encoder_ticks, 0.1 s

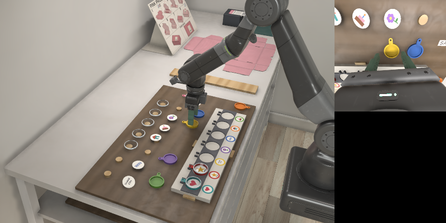R joints 8 46 87 1 47 -13, 553 -133 54, 0 1 -100, 8 -100 -1, 62. Torso joints 447. Base. Camera 223 1006 886, 30 -77 -56, -93 -37 2
2138,2574,3035,2054,2582,1903,62,447,0,0,2048

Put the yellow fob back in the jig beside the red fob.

2142,2581,3028,2047,2585,1898,62,447,0,0,2048
